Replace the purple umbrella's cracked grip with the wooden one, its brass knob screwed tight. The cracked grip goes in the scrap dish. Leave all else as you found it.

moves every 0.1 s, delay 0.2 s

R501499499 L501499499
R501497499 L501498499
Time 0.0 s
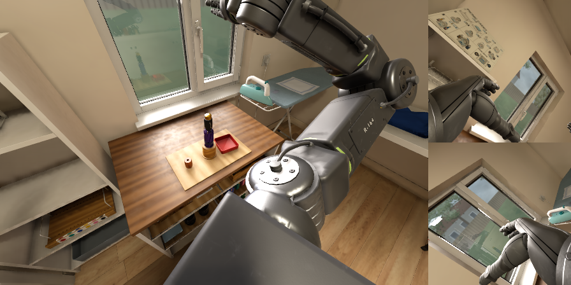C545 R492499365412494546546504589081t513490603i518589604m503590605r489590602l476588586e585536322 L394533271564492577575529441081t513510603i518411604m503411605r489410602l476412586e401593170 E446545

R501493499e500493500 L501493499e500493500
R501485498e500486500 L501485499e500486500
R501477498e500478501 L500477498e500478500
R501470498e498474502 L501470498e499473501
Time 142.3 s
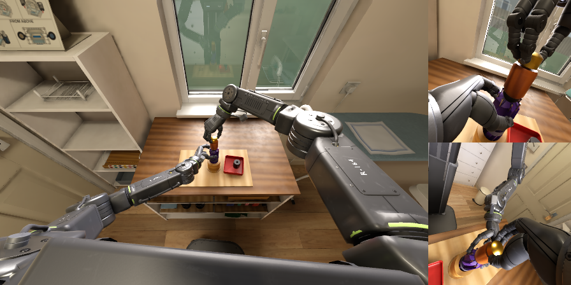C552 R501626352501600501414501449025t513519605i520557606m505557606r492534555l482533550e559568306 L499652352580550534539500408040t513489604i520436606m506437605r491464547l482465542e415613273 E505552

R501499499500515500500t501515497i499496499m500496498r500500498l501500498
R502500499500531500500t502518495i499494498m500494497
R501500499501549500500t502516496i499493498m500493497r500500497e546487492
R501499499501562500500t502516496i499492498m500492497l500500498
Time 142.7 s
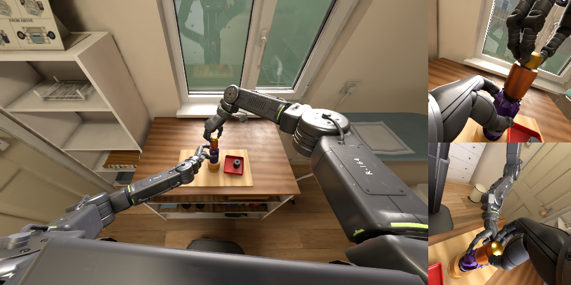C552 R501625352501600500409501458023t512520604i520556605m505556606r492534555l482533550e563566306 L499652352580550534539500408040t513489604i520436606m506437605r491464547l482465542e414613273 E505552

R500499498501565501500r500500498e529453497
R500499498501559502500r500500498l500500498
R500499497500551502500e490442502
R501499497500544502500r499500498l500501498e489463501
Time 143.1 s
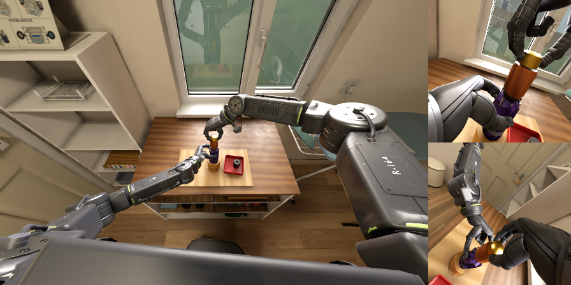C552 R500625353503600501402502519022t513521604i520555605m505556605r492533552l482533547e576558304 L499651353580550534539500408040t513489604i520436606m506436605r491464547l482465542e414613273 E505552

R501500496499546501500e497498501
R501500498500555501500r500501498l500501498
R501499500501565501500
R500498502502570501500
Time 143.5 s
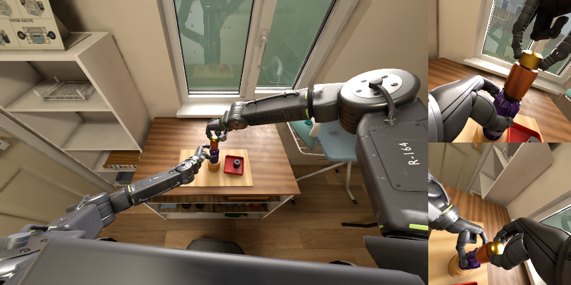C552 R501626352502600500427502568022t512521604i520555605m505556605r492533550l482534545e574544304 L499652352580550534539500408040t513489604i520436606m506436605r491464547l482465542e415613273 E505552

R500498501502562501500t503515496r500501499l500501499e468517508
R500498500502540500500
hold
R501499498
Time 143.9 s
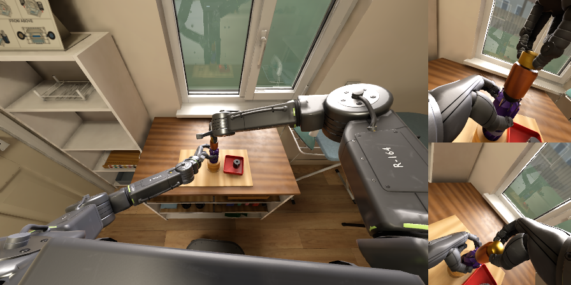C552 R501625352500600499491501600022t512521604i520555605m505556605r492534548l482535544e569552306 L499652352580550534539500408040t512489604i520436606m506436605r491464547l482465542e414613273 E505552

R502499498500502500500r499501499
hold
hold
R500499499500495500500t502512497i499494498m499493498
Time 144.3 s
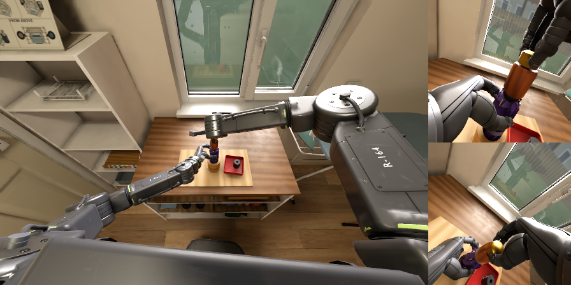C552 R501625352500600501508499600022t513521604i520555605m505556605r492535547l482535543e566553306 L499652352580550534539500408040t513489604i520436606m506436605r491464547l482465542e414613273 E505552

R500499499500486500500t501505499i499498499m500497499 Lt504468491i498516496m499515495
R500499499499466500500t500499500i500501500m500501500e519493496
R501499499499449499500i500501500
R502499498499440500500t499498500i500502500m500502500e526486493
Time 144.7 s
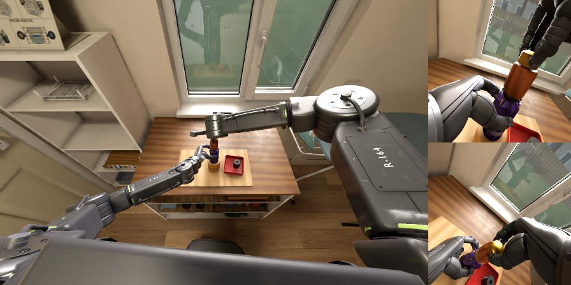C552 R501625352500600501503499600022t513521604i520556605m505556605r491536547l482535543e567553306 L499652352580550534539500408040t513489604i520436606m506436605r491464547l482465542e414613273 E505552

R502499498500439500500t499498500i500502500m500502500
R501499498500444501500t499495500i500506500m500505500r500499501l500500501
R500498500501449501500t499496500i500506500m500505500r500499504l500498502
R499497502501454502500i500504500r500499503l501497503
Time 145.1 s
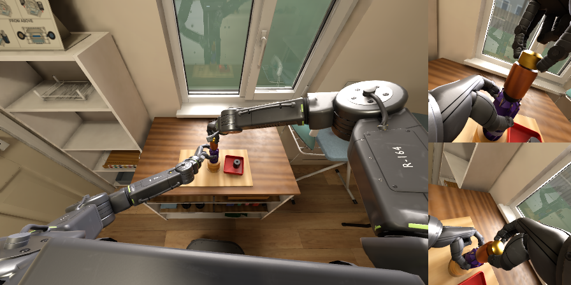C552 R501626352502600499445502583028t513519605i520559606m505559605r491536547l482535543e575548304 L499652352580550534539500408040t513489604i520437606m506437605r491464547l482465542e414613273 E505552

R500498501500454501500i500501500m500501500r500499506l500499503
R501499499500446501500l500500503
R501499497499436501500l500500502
R500499497499430501500t500501500r500500502
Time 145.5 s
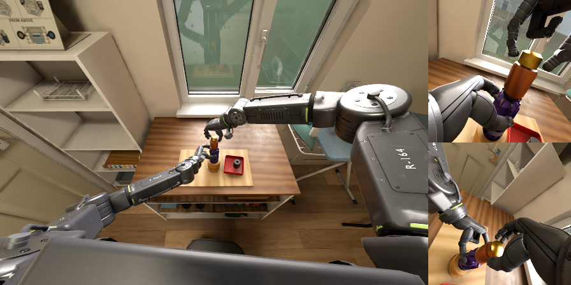C552 R501625353502600500409502541036t512515605i520564606m505564605r491534551l482533546e577553304 L499652352580550534539500408040t513489604i520436606m506437605r491464547l482465542e414613273 E505552

R499499497499432502500l501500501e436519508
R499499497500452501500l501500501
R499498497l501500501
Rl500500501
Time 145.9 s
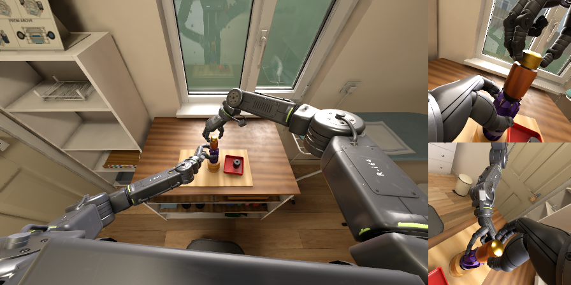C552 R501625352501600500405501468036t512515605i520564606m505564605r491534555l482533548e566566305 L499652352580550534539500408040t513489604i520436606m506437605r491464547l482465542e414613273 E505552

Rl500500501
hold
R501499499500500500500i500499500m500499500
Rt500505500i500494500m500495500
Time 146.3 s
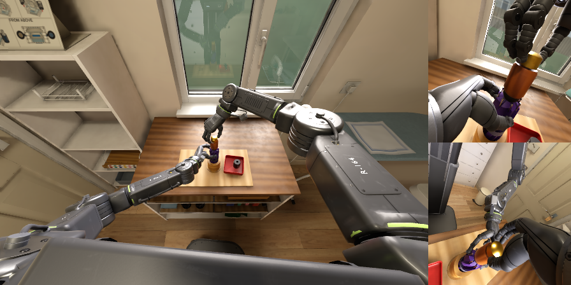C552 R500625352500600500415500448035t513516605i520564606m505564605r491534555l482533549e559566306 L499651352580550534539500408040t513489604i520436606m506436605r491464547l482465542e414613273 E505552

R501499499500501501500m500495500
R501500499500502501500t500505500i500494500m500494500
Rt500499500i500494500m500494500
R501500498500503500500t500499500i499494500m500494500
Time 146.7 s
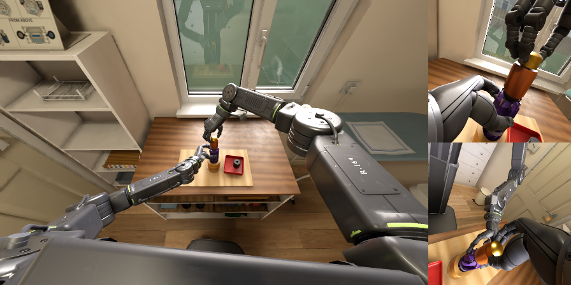C552 R501625352500600500414500448028t513518605i520559606m505560606r491534555l482533550e558566306 L499651352580550534539500408040t513489604i520436606m506437605r491464547l482465542e414613273 E505552

R501499498500505500500t500504499i499498499m500499499
R501499498500508500500t501512498i499497499m500498499r500500499l500500499
R501499498500511500500t502518496i499496498m500496498r500500497l501500498
R501499499500524500500t502518495i499493498m500494497
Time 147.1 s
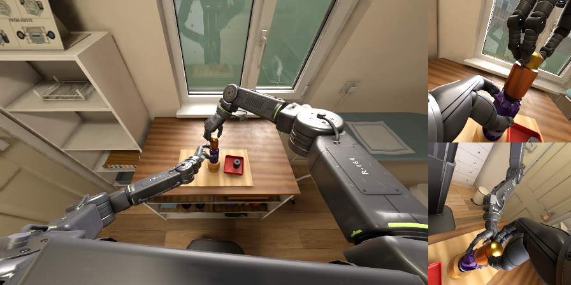C552 R500625352500600500413500451025t512517605i520555606m505555606r491534555l482533550e560566306 L499651352580550534539500408040t513489604i520436606m506437605r491464547l482465542e414613273 E505552

R501499499500543500500i499492498m500492497l501500498
R502499499501558500500t503515496i499491498r500500498l501500498e549481492
R501499498501565500500r500500498
R500499498501562501500r500500498l500500498e516445499 Le501499501
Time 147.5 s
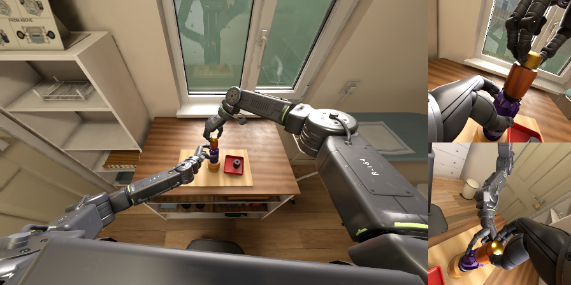C552 R501625352501600500401501483022t511522604i520556605m505556605r492534553l483533547e572564304 L499651352580550534539500408040t513489604i520436606m506437605r491464547l482465542e414613273 E505552

R500499498500554502500
R500499497500546502500r500500498l500500498e487449502
R501499496499544501500e494483501
R500500497499551501500e500513501
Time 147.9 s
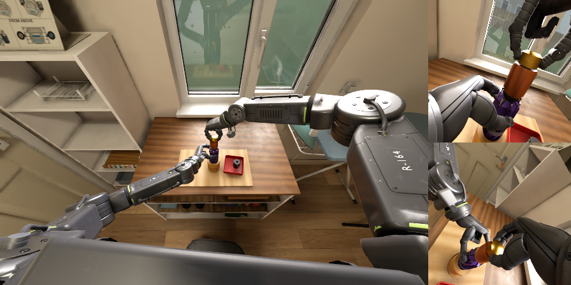C552 R500626353501600501410501544022t512521604i521556605m505555605r492533551l482533545e576550304 L499652353580550534539500408040t513489604i519436606m506436605r491464547l482465542e414613273 E505552

R501499499500561501500t504516496r500501498l500501499
R501499501502569501500e481522506
R501498501502568500500
R500498500502549500500
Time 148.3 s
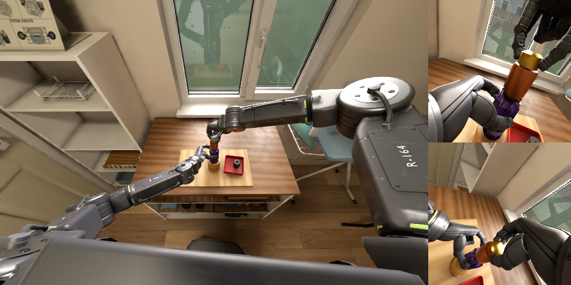C552 R501626352500600498447502585022t511521604i521556606m505556605r492534549l482533544e575548304 L499652352580550534539500408040t513489604i520437605m506437605r491464547l482465542e414613273 E505552

R500498499501527499500
hold
hold
hold
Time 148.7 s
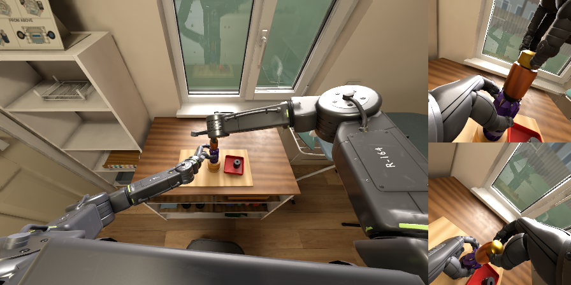C552 R501625352499600501506499600022t512521604i521556606m505556605r492534548l482534543e567553306 L499652352580550534539500408040t513489604i520436605m506437605r491464547l482465542e415613273 E505552

hold
hold
hold
R500498498
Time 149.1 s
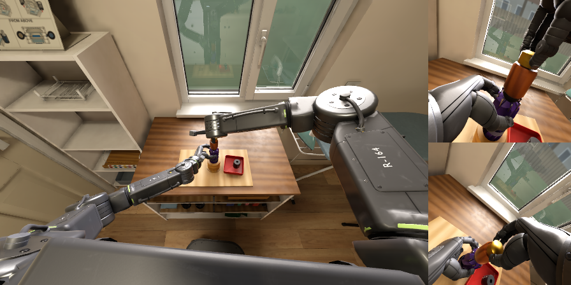C552 R501625352500600500508500600022t512521604i521556606m505556605r492534548l482534543e566553306 L499652352580550534539500408040t513489604i520436605m506437605r491464547l482465542e414613273 E505552

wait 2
R500498499500495501500t502508499i499495499m500496499r500501500
R500498499500486500500t500500499i500499500m500499500r500500499
R501498499500467500500t500499500i500501500m500501500r500499500e519492496
R501499499500449500500t500499500i500502500m500502500r500499500 Lt503468491i499515497m498515496
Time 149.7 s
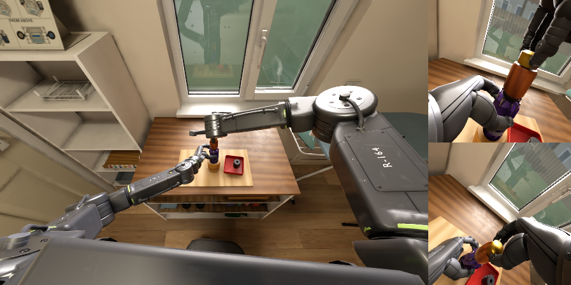C552 R501625352500600500507500600022t512521604i521556606m505556605r492534548l482534543e566553306 L499652352580550534539500408040t513489604i520436605m506437605r491464547l482465542e414613273 E505552

R502499498499441500500t500499500i500502500m500503500
R501499498499442501500t500498500i500503500m500503500e515482495
R501499498500447501500t500496500i500506500m500505500r500500502l500499503
R500498500501452501500t500497500r500501504e500489499
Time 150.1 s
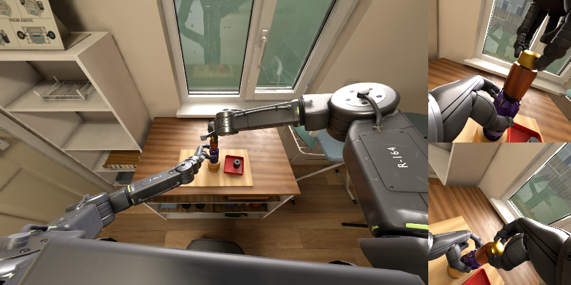C552 R500625352501600500460501592027t512518605i521558606m505558606r492534548l482534543e574550305 L499651352580550534539500408040t513489604i520436606m505436605r491464547l482465542e414613273 E505552

R500497501501456501500i499503500r500500504
R500498501501458501500l500500504
R501499500500451500500r500500502
R502500499500441501500i500499499r500500502
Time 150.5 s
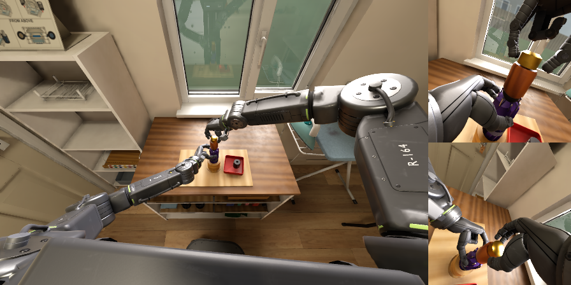C552 R501625352501600500416501555035t512515604i520564606m505563606r492534551l482533546e575546304 L499652352580550534539500408040t513489604i520436606m504436605r491464547l482465542e414613273 E505552

R501499498500432501500e461541506
R499500497499429502500r500500502l501500501
R498499497500444502500
R498499496500467501500r500500502
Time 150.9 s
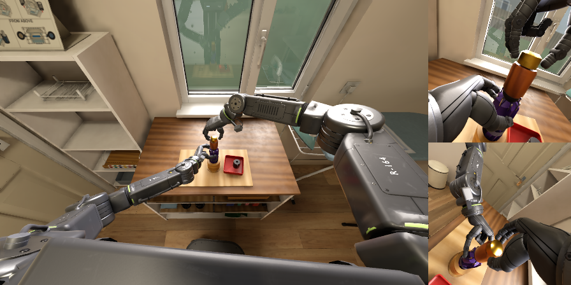C552 R501625353501600500401501485035t512515604i520563605m505563606r492534554l482533549e567565305 L499652352580550534539500408040t513489604i520436606m504436605r491464547l482465542e414613273 E505552

hold
hold
R502499498500499499500 Lt502469491i499516496
R502499499
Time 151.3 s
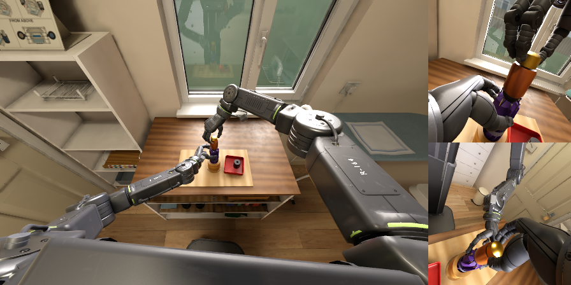C552 R500626352499600500414499449035t512515604i520563605m505563606r492534556l482533550e559567306 L499652352580550534539500408040t513489604i520436606m504436605r491464547l482465542e415613273 E505552

hold
hold
R501499499501501500500t500504500i500497500m500495499
R501500498t500505500i500496500m500494499
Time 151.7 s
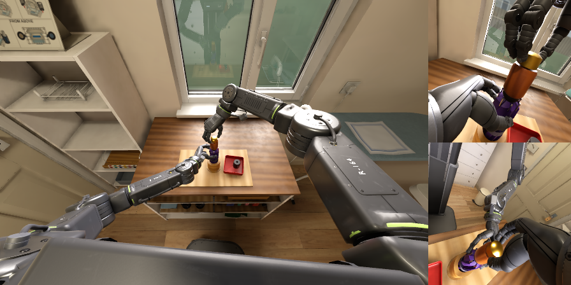C552 R500625352500600500415500448035t512515604i520563605m505563606r492534556l482533550e558567306 L499652352580550534539500408040t513489604i520436606m504437605r491464547l482465542e414613273 E505552

R501500498501502500500t500505500
R501500498500503500500t500505500i500496500m500495500
R500499498500504500500t500499500i500496500
R500499499500505500500i500496500m500501500
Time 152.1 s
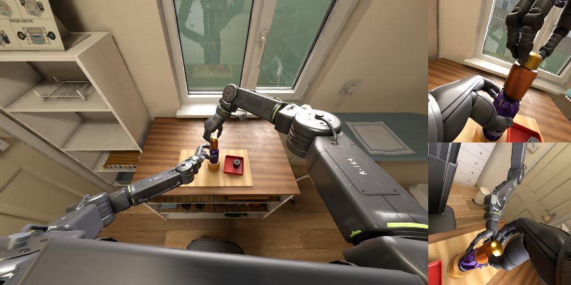C552 R500626352500600500414500449027t512519605i520559605m505558605r492534556l482533550e558567306 L499652352580550534539500408040t513489604i521436605m504437605r491464547l482465542e414613273 E505552

R501499498500508500500t501504499i500501500m500499499
R501500499500514500500t502512498i499499500m500496499r500500498l500500499e516495498
R501500499501532500500t502514497i499498499l500500498
R501500499501550500500t502510498r500500497
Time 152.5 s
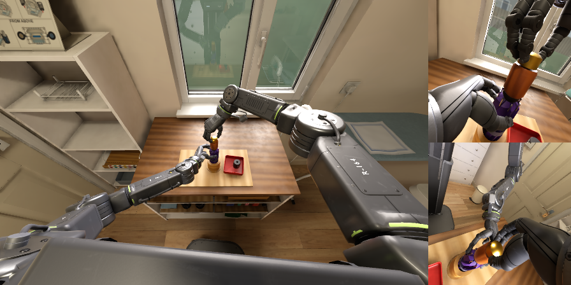C552 R500626352500600500411500454026t512518605i520557605m505557605r492534556l482533550e560567306 L499652352580550534539500408040t513489604i521436605m504437605r491464547l482465542e414613273 E505552

R501499499501563500500t501510498i500495499m499494498l500500498e547473492
R501499498501566502500t501512497m499493497r500500498l501500498e527452496 Le501500501
R500499498500558503500t502514497i499494499r500500498
R500499497500548503500t502515496r500500498l500500498
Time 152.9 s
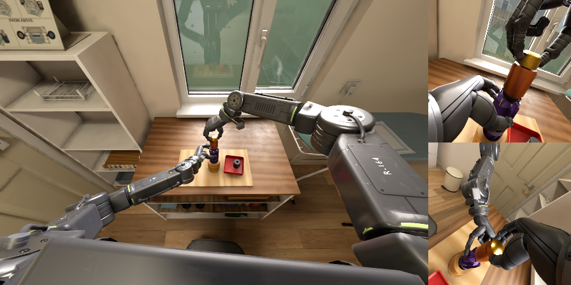C552 R501625353502600501400502500023t512521604i520558605m505557605r492534553l482533548e573561304 L499651352580550534539500408040t513489604i521436605m504436605r491464547l482465542e414613273 E505552

R500499497499540502500m500493498r500500498l500500498e478454502
R500499497499537501500r499500498e489481501
R500500498499546501500
R500499499501557501500i499494498r500501498l500501498
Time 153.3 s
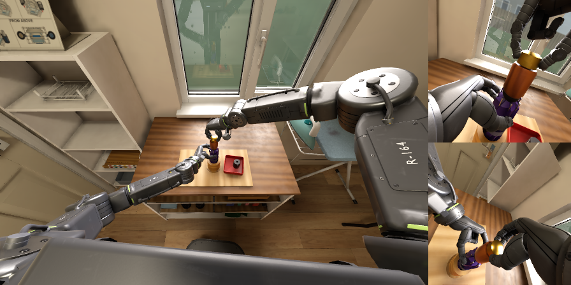C552 R501625353501600501418501557023t512521604i520557605m505556605r492534551l482533546e572541304 L499651353580550534539500408040t512489604i521436605m504436605r491464547l482465542e414613273 E505552

R501499501502567501500e491534505
R500499501502569501500
R500499500502552501500
R500498499501529500500m500492497r499501499l500501499
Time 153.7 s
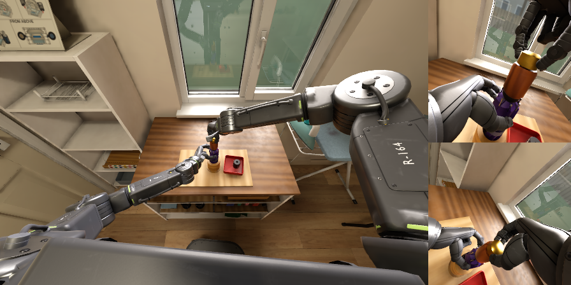C552 R500626352501600499463501593023t512521604i520557605m505556605r492534548l482534544e571546305 L499652353580550534539500408040t512489604i521436605m504436605r491464547l482465542e414613273 E505552

hold
Rt502512497i499495499m500493497
R501499499500501500500t502509498i500496499m500494498r500501499
hold
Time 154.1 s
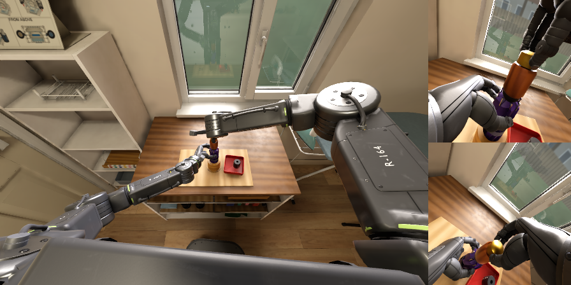C552 R501625352500600500508500600023t512521604i520557605m505556605r491535547l482535543e566551306 L499651352580550534539500408040t512489604i521436605m504436605r491464547l482465542e414613273 E505552

Li497516497m501516495
R500499499500498500500t501506499i499498500m500497499
R501499499500492500500t500501500i499500500m500499500
R501499499500479500500t500499500i500501500m500501500
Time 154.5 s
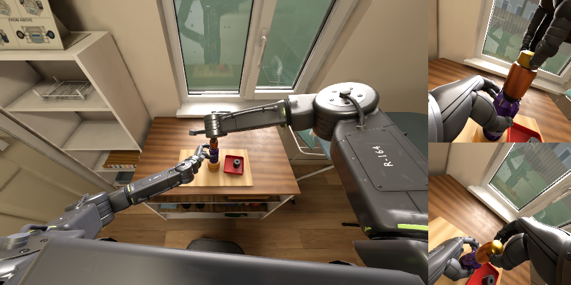C552 R500625352500600500508500600023t512521604i520557605m505556605r492536547l482535542e566551307 L499651352580550534539500408040t512489604i520436606m505436605r491464547l482465542e414613273 E505552

R501499498500459500500t500499500i500502500m500502500
R501500498500445500500t500499500i500503500m500503500e529491493
R502500498500440500500t500498500i500503500m500503500
R502500498500442500500t500496500m500503500
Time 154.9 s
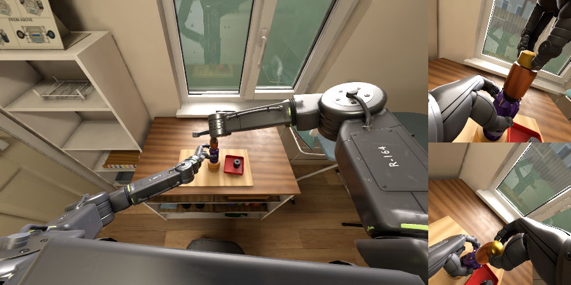C552 R500625352500600500488500599027t512519604i520558605m505558605r492536547l482535542e570551306 L499651352580550534539500408040t512489604i519436606m506436605r491464547l482465542e414613273 E505552

R501499499500448500500t500497500i500502500m500503500r500499501
R500498501501453501500r500499503l500499502
R500497501501456501500t501500500r500498504l501498503
R500498500500454501500t501500500i500501500r500499505l500498505
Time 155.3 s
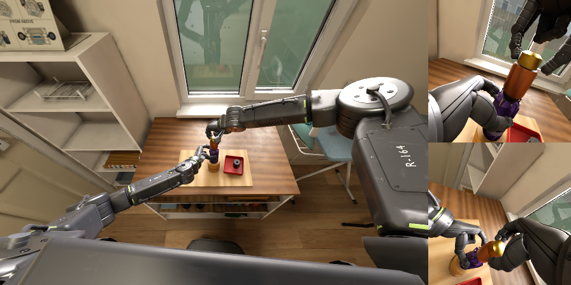C552 R501626352502600499428502570033t511516604i520561605m505562605r492536547l482535542e575547304 L499652352580550534539500408040t512489604i519436606m506436605r491464547l482465542e414613273 E505552

R501499499500444500500l500499503
R501500498499435501500
R500500497499429501500r500500502l500500501
R499499497499436502500
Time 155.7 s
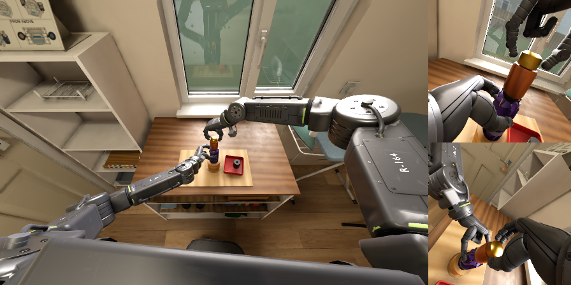C552 R500626353502600500401502514035t512516604i520563605m505563605r492534552l482533547e574562304 L499652353580550534539500408040t512489604i519436606m506436605r491464547l482465542e414613273 E505552

R499499497500457502500r500500502l501500501
Rr500500502l501500501
R501499497l500500501
Rl500500502
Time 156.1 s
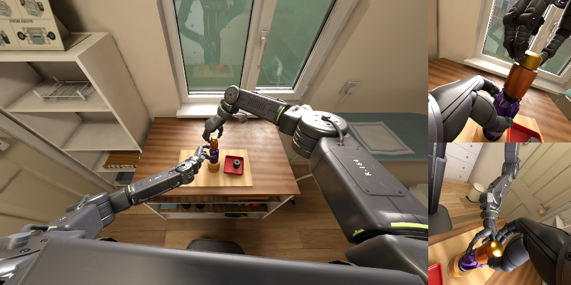C552 R500626352500600500412500453035t512516604i520563605m505563605r492534554l482533548e560568306 L499652352580550534539500408040t512489604i519436606m506436605r491464547l482465542e415613273 E505552

hold
R501499499t500502500i500499500m500498500
R501499499500500499500t500505500i500496500m500495500
Rm500495500
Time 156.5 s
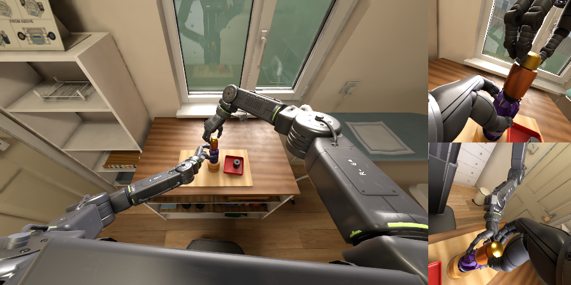C552 R500626352500600500414500449035t512516604i520563605m505563605r492534555l482533550e558568306 L499652352580550534539500408040t512489604i519436606m506436605r491464547l482465542e414613273 E505552

R501499498500501499500t500505500i500496500m500494500
R501499498500502499500t500499500i500496500m500494500
R501499498500504500500i500496500m500499500
R501499499500505500500i500495500e504497500
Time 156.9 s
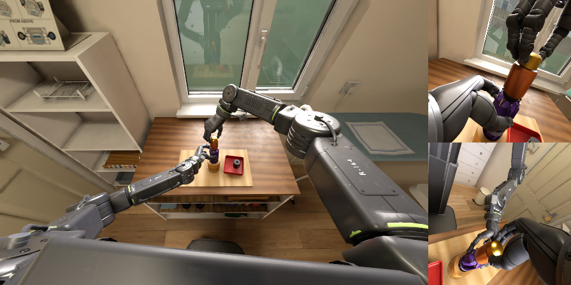C552 R500626352500600500414500449027t512519605i520559605m505558606r492534556l482533550e558568306 L499652352580550534539500408040t512489604i519436606m506436605r491464547l482465542e414613273 E505552

R501500499500508500500i500497500
R501500499501512500500t501507499i500499500m500495499
R501500499501528500500t502513498i499497499m500493498r500500498l500500498
R502499499501547500500t502515497i499495498m499492497l501500498e546488494
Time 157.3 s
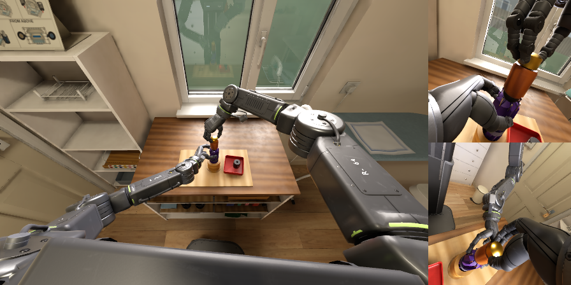C552 R500626352501600500411501455026t512517605i520555606m505557606r492534556l482533550e561566306 L499652352580550534539500408040t513489604i519436606m506436605r491464547l482465542e414613273 E505552

R502499499501560500500t502515497i499493498m499492497r500500497
R501499498501565501500l501500498e535460495
R500498497501560502500i499492498r500500498e512444499
R500498497501553502500r500500498l500500498e492439502 Lt504469492i499516496m499516494
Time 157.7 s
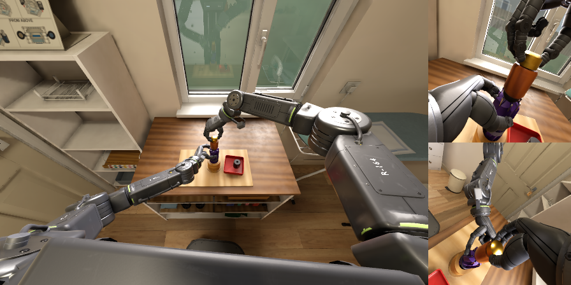C552 R501626353503600501400503496022t512521604i520556605m505555605r492534553l483533548e573563304 L499651352580550534539500408040t513489604i519436606m506436605r491464547l482465542e414613273 E505552

R500499497500545502500e486455502
R500499497500545501500r500500498l500500498e497490500
R500499498500553501500
R501499500502563501500r500500498l500501498
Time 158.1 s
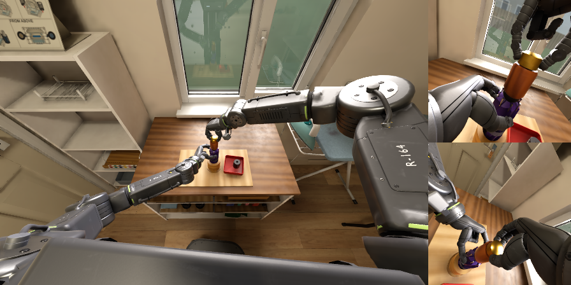C552 R501626353502600500418502557022t511521604i521556605m505554605r492534551l482533546e574545304 L499652352580550534539500408040t513490604i520437606m506437605r491464547l482465542e414613273 E505552

R501498501503570501500
R500498500503565501500e469518508
R500498499502545500500r500501499l500501499
R500498499501523500500
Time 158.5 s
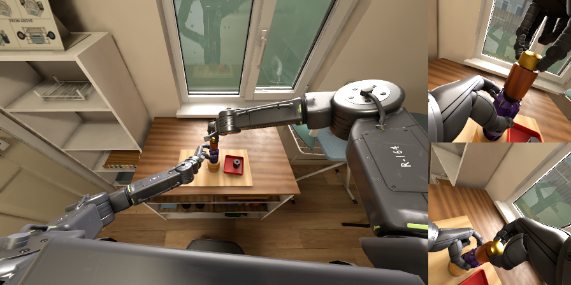C552 R501626352501600499479501598021t511521604i521555605m505554605r492533549l482534544e569551306 L499652353580550534539500408040t513490604i520437606m505437605r491464547l482465542e414613273 E505552

hold
Rt504510497i498494498m500495498r499501499l500501499
Rt504509498i498495498
Rt503508498m500496498
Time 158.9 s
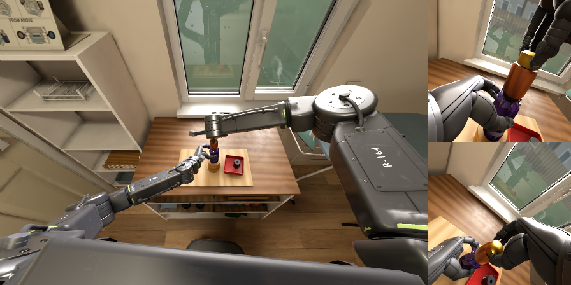C552 R501626352501600500508499600021t511521604i520555605m505554605r492534548l482535543e566553306 L499652352580550534539500408040t513490604i520437606m505437605r491464547l482465542e414613273 E505552

R500498498500496500500t501504499i500498499m500498499
R500499498500490500500t499500500i501500500m500501500r501499501l500499501
R501499498500473500500t499499500i501501500m500501500e516495497
R501499499499453500500t499499500i500501500m500502500
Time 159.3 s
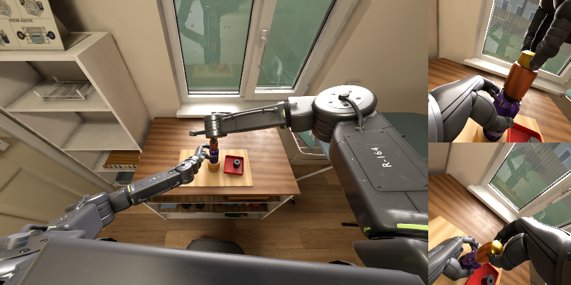C552 R501626352501600500506500600023t512520604i520556605m505555605r491535547l482535543e567553306 L499652352580550534539500408040t513490604i520437605m505437605r491464547l482465542e414613273 E505552

R502499498499442500500t500498500i500502500m500502500e527486493
R502499498499440500500t500497500i500504500m500504500
R502499498500444501500t501496500i500505500m500506500r500500502l501499503
R500498500500449501500t501498500m501506500r499501504l500499503
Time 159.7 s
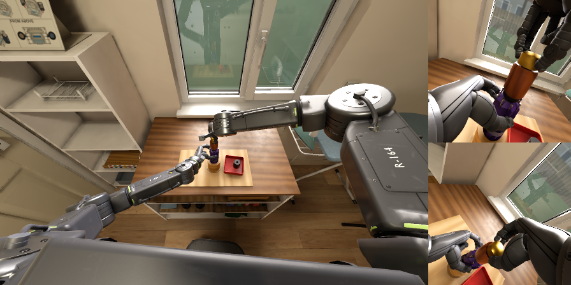C552 R501626352502600499465501594027t511518604i520558605m505557605r492534548l482534543e573550305 L499652352580550534539500408040t513490604i520437605m505437605r491464547l482465542e414613273 E505552

R500497501501454501500m501503500r499500504
R500498501501456501500l501499502
R501499499500449500500r500500502l501499502
R501499498499440501500r500500502l501499502 Lt503467492m499514496
